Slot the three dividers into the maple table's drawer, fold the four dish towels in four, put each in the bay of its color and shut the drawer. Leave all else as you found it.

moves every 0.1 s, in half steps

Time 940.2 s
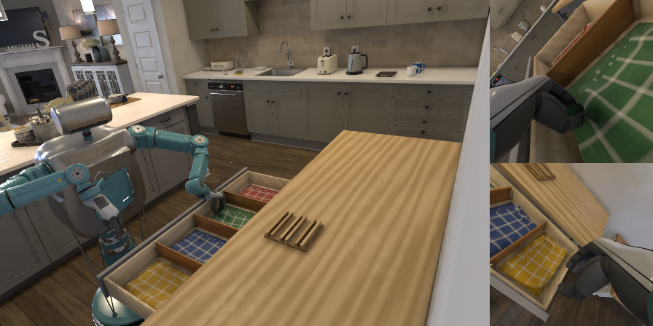C525 R372655466487599509581515443035t515522624i521572625m504572625e293609441 L446716573500600500442500418018t515471624i521438625m504437625e426646620

L506500509t500491498i500505499m500503499
L509500513
L509500515t500497500
L509500517t500501500i499500500
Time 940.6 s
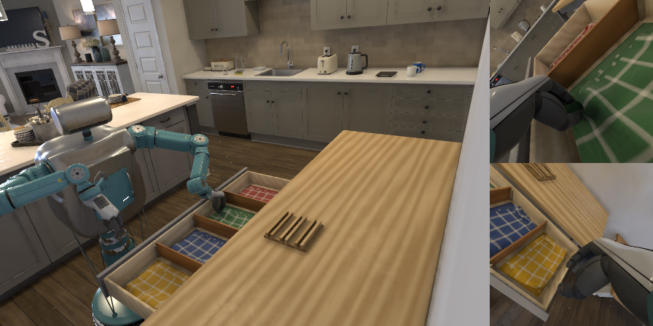C525 R372655466487599509581515443035t515522624i521572625m504572625e293609441 L447716575500600500442500418007t515463623i521442624m504440624e426646623

L511500516t500502501
L511500514i500499501
L509496513t500502501m500500501
L506492511t500504501i501496501m500497501
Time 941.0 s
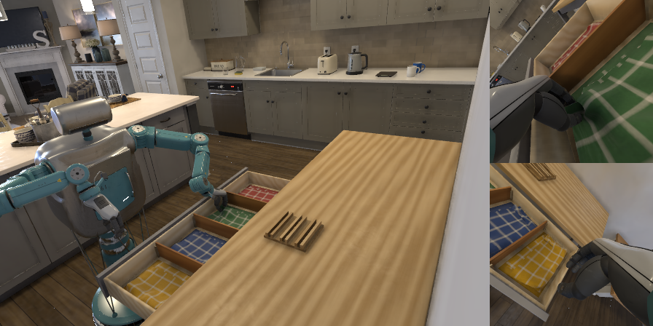C525 R372655466487599509581515443035t515522624i521572625m504572625e293609441 L449716579500600500442500418009t515465624i521441625m504440625e426645625

L505484505t500504501
L504476499i500497500e504484501
L501472496t500501500e504482499
L501472496e504486499
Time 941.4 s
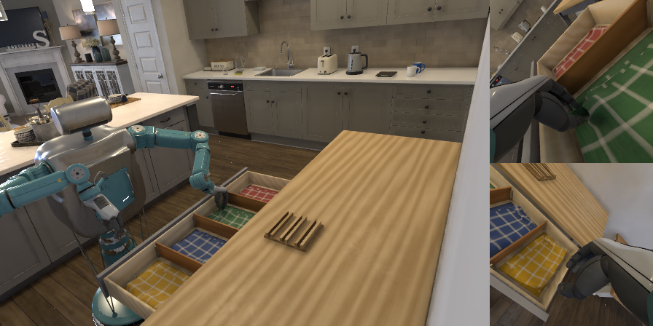C525 R372655466487599509581515443035t515522624i521572625m504572625e293609441 L450711579500600500442500418016t515469625i521438625m504437625e427642626

L505474493
L512476486
L518478476
L523480469
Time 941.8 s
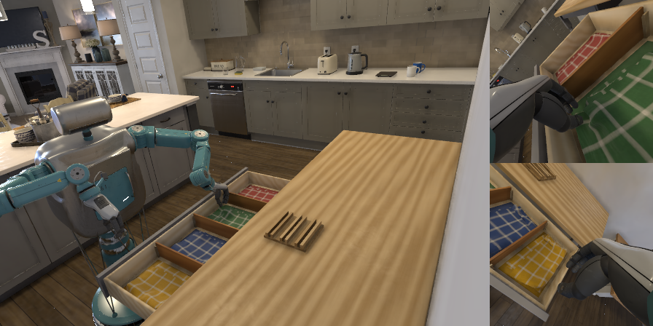C525 R372655466487599509581515443035t515522624i521572625m504572625e293609441 L452706576500600500442500418016t515469624i521438625m504437625e428640624

L524482467
L524482467
L525480469
L523482469
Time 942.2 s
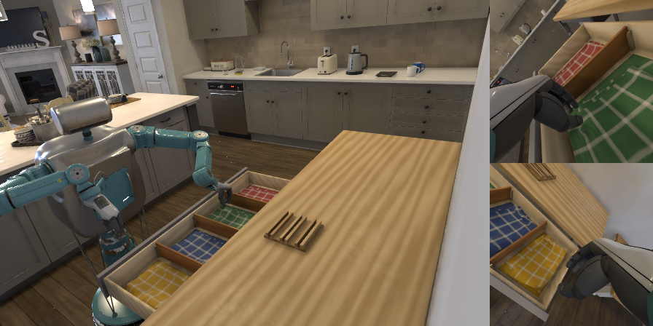C525 R372655466487599509581515443035t515522624i521572625m504572625e293609441 L458702569500600500442500418016t515469624i521438625m504437625e429639617

L518488476
L512492486
hold
hold
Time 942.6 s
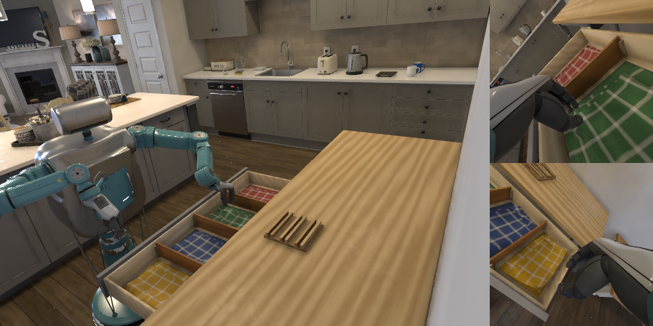C525 R372655466487599509581515443035t515522624i521572625m504572625e293609441 L460700565500600500442500418016t515469624i521438625m504437625e429638614

L500500500
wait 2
L496496503
L491490506e501488508
L484478511e505476513
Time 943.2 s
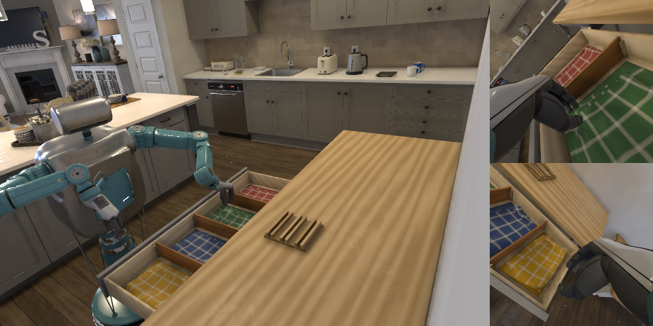C525 R372655466487599509581515443035t515522624i521572625m504572625e293609441 L459699566500600500442500418016t515469624i521438625m504437625e429637614

L477472517e505468517
L473468519e504466524
L470468524e503464526
L466474527500504502500e500466531
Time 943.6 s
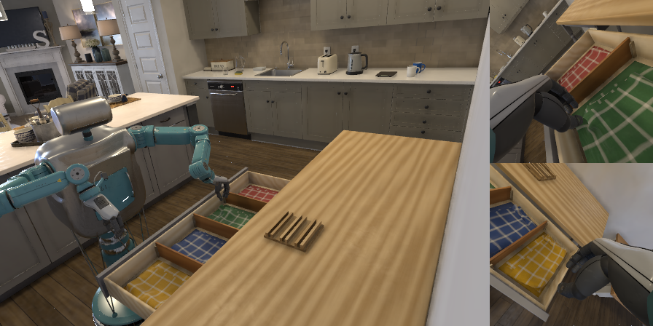C525 R372655466487599509581515443035t515522624i521572625m504572625e293609441 L454693570500600500442500418016t515469624i521438625m504437625e430630619

L466480527500506502500e498468531
L465488529500506500500e498472531
L463494531500508500500e496476533
L462496534500510502500e493484538
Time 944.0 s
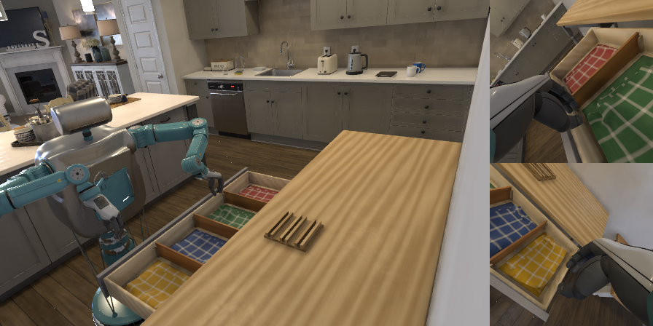C525 R372655466487599509581515443035t515522624i521572625m504572625e293609441 L446690577500600500438500422016t515469624i521438625m504437625e429624626

L462496534500510502500e492490534
L464496533500510500500e491498536
L467498529502510500500
L475498521
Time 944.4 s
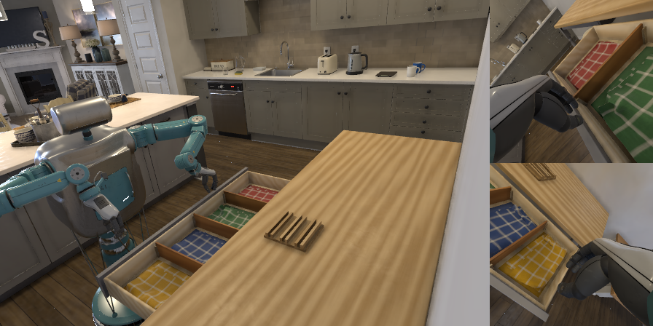C525 R372655466487599509581515443035t515522624i521572625m504572625e293609441 L438689583500600500432500427016t515469624i521438625m504437625e428623634

L485500515500504502500
L493500507
hold
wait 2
Lt504498500i500495501m500499500
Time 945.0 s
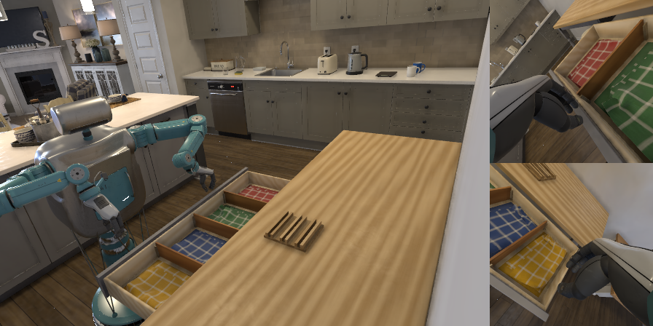C525 R372655466487599509581515443035t515522624i521572625m504572625e293609441 L436689586500600500431500428016t515469624i521438625m504437625e427623636

Lt527486497i502474501m500488504
Lt545469485i504444491m500457504
Lt545453469i504437480m500429490
Lt521446458i504448473m501432479
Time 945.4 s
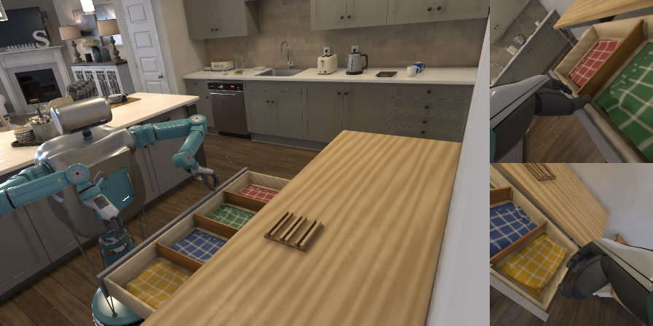C525 R372655466487599509581515443035t515522624i521572625m504572625e293609441 L436689585500600500431500428036t560442612i525386619m504395630e427623636

Lt497455463m501454475
Lt487473477i501488489
Lt492490492i500498498m500494495
Lt496502505i501507507m500523515
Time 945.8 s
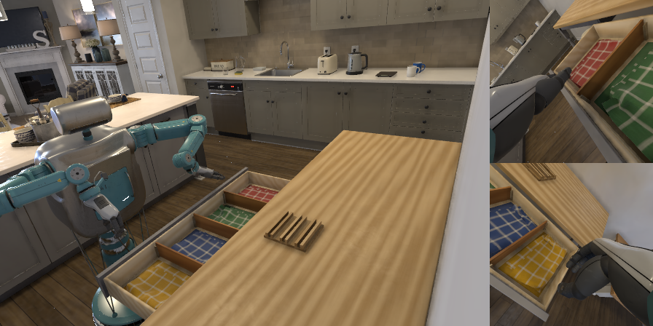C525 R372655466487599509581515443035t515522624i521572625m504572625e293609441 L436689585500600500431500428028t559398575i527358599m505350606e427623636

Lt494511513i502517514m500580516
Lt485518517i503520515m501605476
Lt477519513i501521513m501579441
Lt482513507i500514508
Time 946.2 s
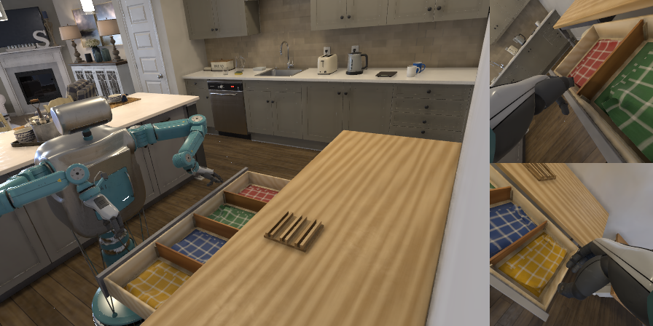C525 R372655466487599509581515443035t515522624i521572625m504572625e293609441 L436689585500600500431500428000t543414592i529380616m505457591e427623636

Lt489507502i500511505
Lm500499493
Lt499503501i500503501m500499497
L502500498t500502500
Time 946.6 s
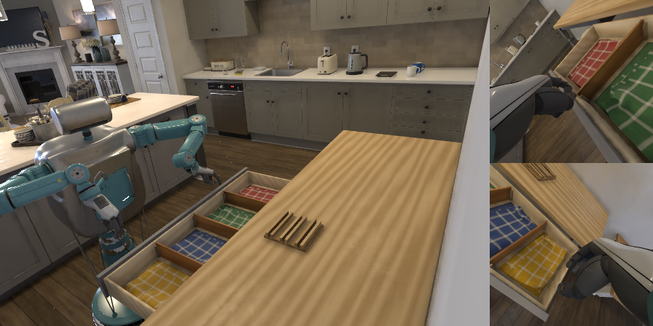C525 R372655466487599509581515443035t515522624i521572625m504572625e293609441 L436689585500600500431500428000t532420594i529390621m505460565e427623636

L507498493497498505500
L517494484494496509500
L528492476491494516500
L535490471488492521500
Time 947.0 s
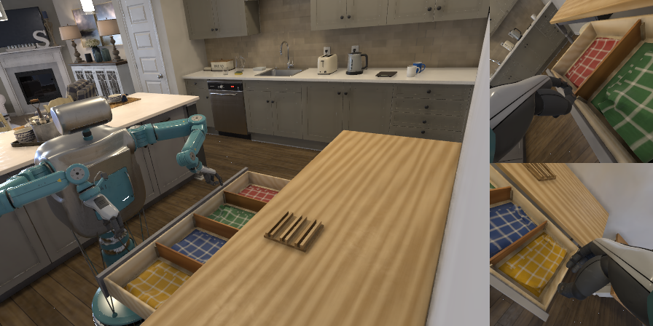C525 R372655466487599509581515443035t515522624i521572625m504572625e293609441 L439688583495600497432494427000t533422594i529390621m505459564e427623636

L539488468486490523500
L540488466484490521500
L540490464484492521500
L538498466487492519500e506496478
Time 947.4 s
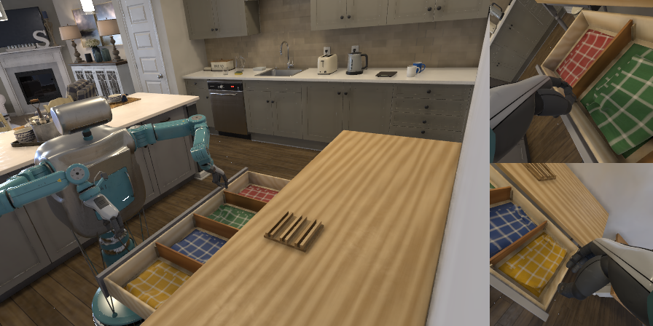C525 R372655466487599509581515443035t515522624i521572625m504572625e293609441 L446686575479597486440476424000t533422594i529390621m505459564e428622633

L535506471490494514500e507498472
L534518473494496509500
L530530476
L528536478498500500500
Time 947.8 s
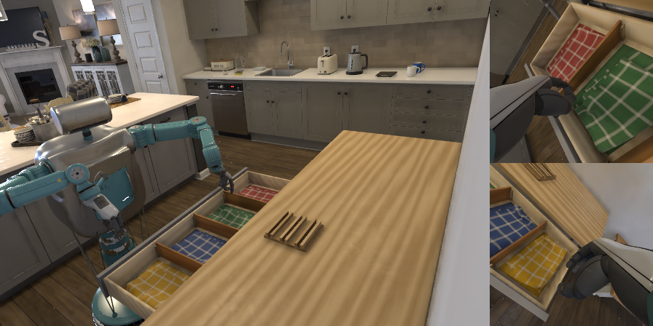C525 R372655466487599509581515443035t515522624i521572625m504572625e293609441 L453688569470593479446465423000t533422594i529390621m505459564e429623626

L528538478
L529538480
L525538483
L520534486
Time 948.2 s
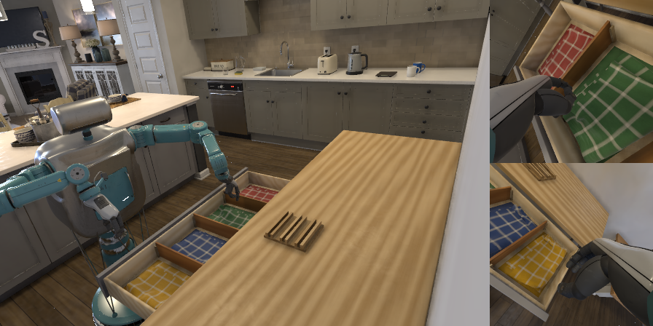C525 R372655466487599509581515443035t515522624i521572625m504572625e293609441 L460697564469593479446465424000t533422594i529390621m505459564e430627619

L513530491
L507526495
L502524498
L500522500
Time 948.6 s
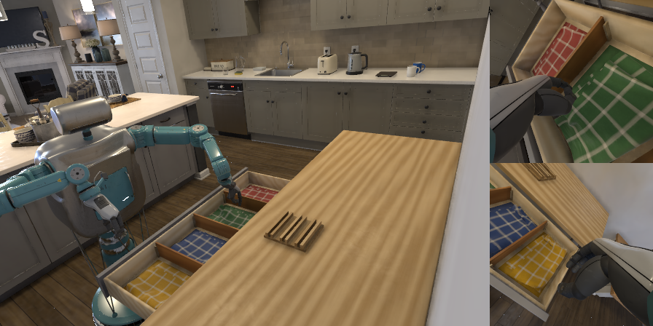C525 R372655466487599509581515443035t515522624i521572625m504572625e293609441 L462703562470593479446465424000t533422594i529390621m505459564e430630616

L500522500
L500522500
L500522500
L500522500
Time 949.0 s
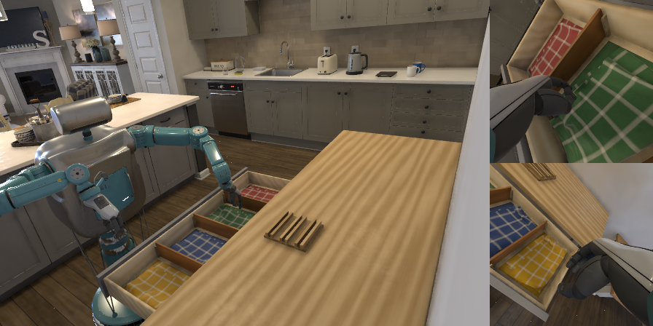C525 R372655466487599509581515443035t515522624i521572625m504572625e293609441 L462708562470593478446465424000t533422594i529390621m505459564e430633615

L500522500e501504494
L500516500
L500510498
L500506500
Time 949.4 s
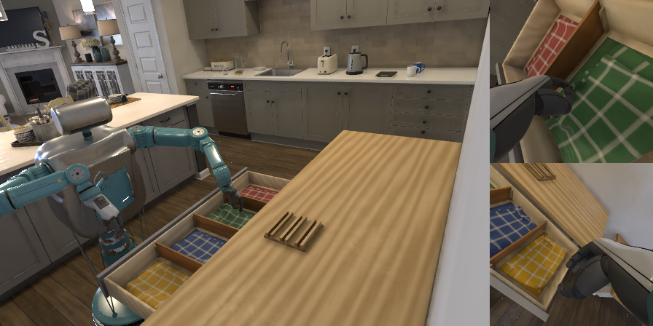C525 R372655466487599509581515443035t515522624i521572625m504572625e293609441 L462711562470593478446465424000t533422594i529390621m505459564e430634614

hold
hold
hold
L496500501
L494500503
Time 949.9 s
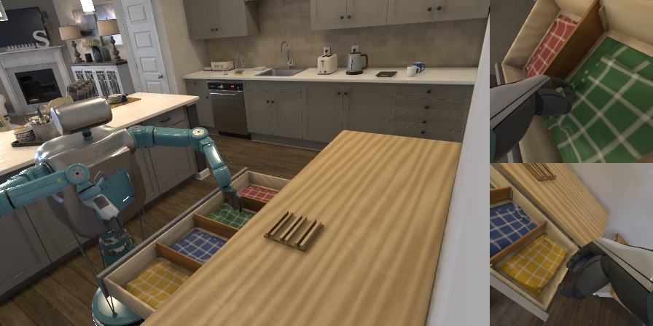C525 R372655466487599509581515443035t515522624i521572625m504572625e293609441 L461712562470593478446465424000t533422594i529390621m505459564e430634614

L491500506
L489500506
L485500505
L484500503
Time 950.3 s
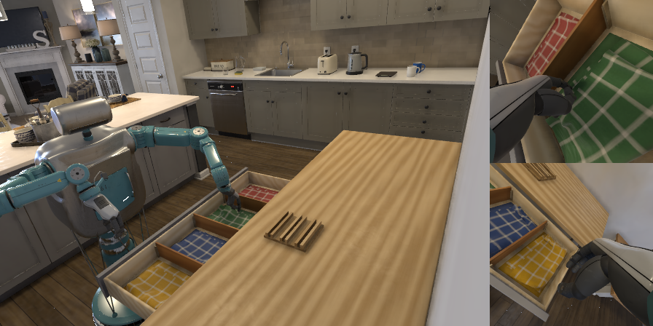C525 R372655466487599509581515443035t515522624i521572625m504572625e293609441 L460712563470593478446465424000t533422594i529390621m505459564e430634617

L484500501
L484500501
L482502501
L482502501
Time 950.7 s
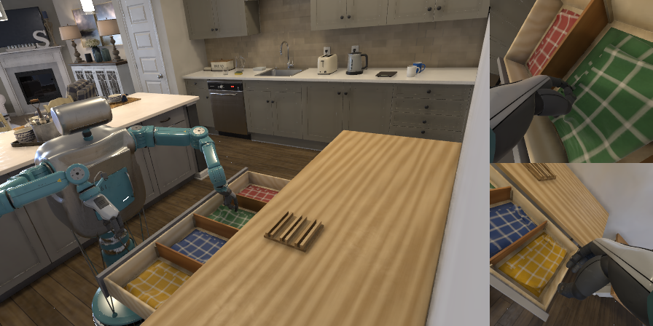C525 R372655466487599509581515443035t515522624i521572625m504572625e293609441 L455712564470593478446465424000t533422594i529390621m505459564e430634618

L484500503
L485500505
L485500507
L483500509
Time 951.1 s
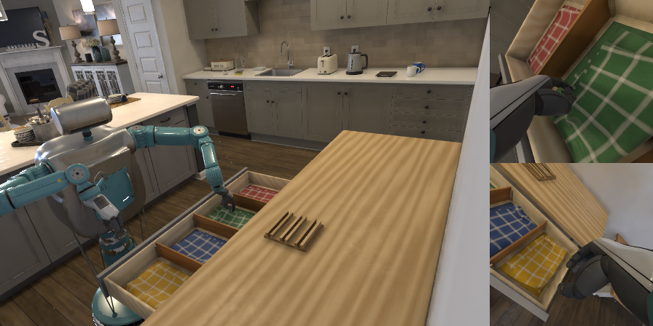C525 R372655466487599509581515443035t515522624i521572625m504572625e293609441 L452712565470593478446465424000t533422594i529390621m505459564e429634620

L485500509
L485500509
L485500509
L486500511
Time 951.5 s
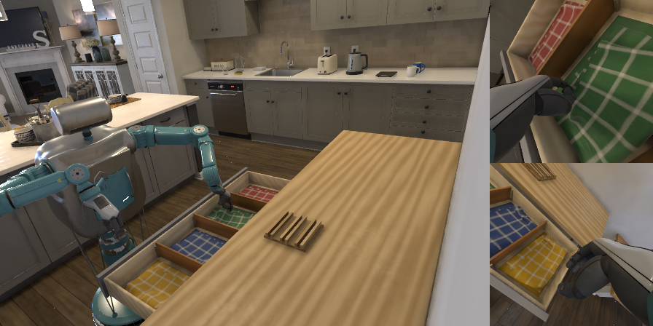C525 R372655466487599509581515443035t515522624i521572625m504572625e293609441 L449712567470593478446465424000t533422594i529390621m505459564e429634623

L488500512
L486500511
L486498511
L488498510
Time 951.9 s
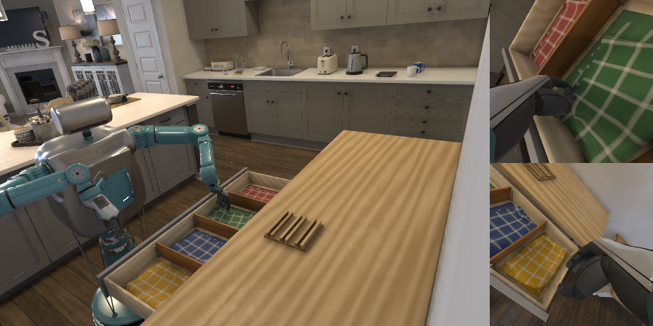C525 R372655466487599509581515443035t515522624i521572625m504572625e293609441 L446711569470593478446465424000t533422594i529390621m505459564e429633626

L488498510
L488500510e500492508
L491500508
L495500505
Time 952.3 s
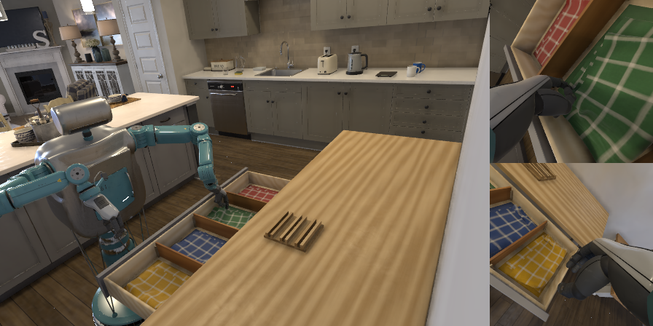C525 R372655466487599509581515443035t515522624i521572625m504572625e293609441 L444711571470593478446465424000t533422594i529390621m505459564e428632629

hold
hold
hold
L500498502
L501498504
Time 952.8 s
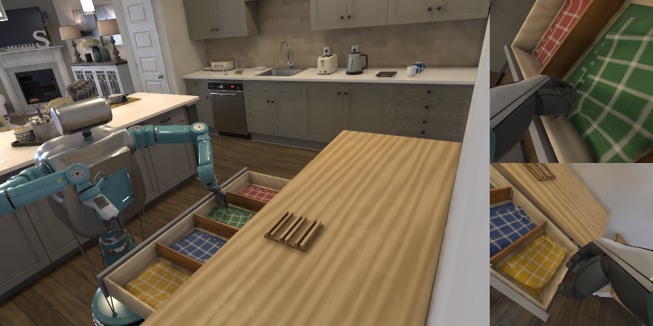C525 R372655466487599509581515443035t515522624i521572625m504572625e293609441 L443711572470593478446465424000t533422594i529390621m505459564e428632629

L503496507
L504492511
L504486511
L504482509
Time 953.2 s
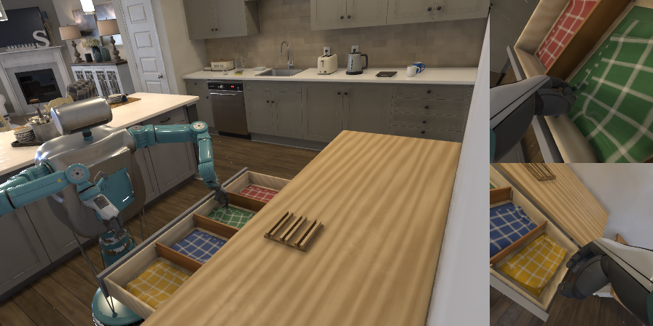C525 R372655466487599509581515443035t515522624i521572625m504572625e293609441 L444710574470593478446465424000t533422594i529390621m505459564e428631631

L503478506
L501474504
L500468502
L500464500
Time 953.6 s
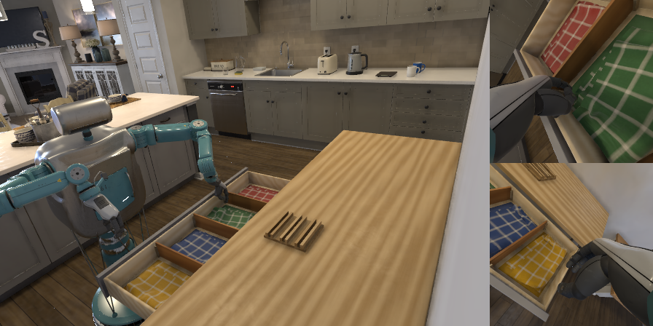C525 R372655466487599509581515443035t515522624i521572625m504572625e293609441 L444704575470593478446465424000t533422594i529390621m505459564e428629633

L501460496
L501458496
L503454495
L505452495
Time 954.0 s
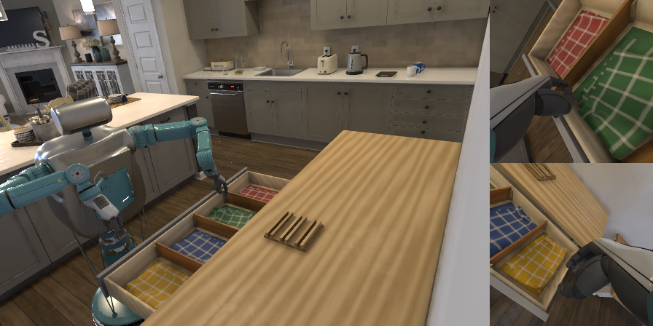C525 R372655466487599509581515443035t515522624i521572625m504572625e293609441 L445693574470593478446465424000t533422594i529390621m505459564e428626634

L505452495
L505456493
L505466495e501480496
L502478498
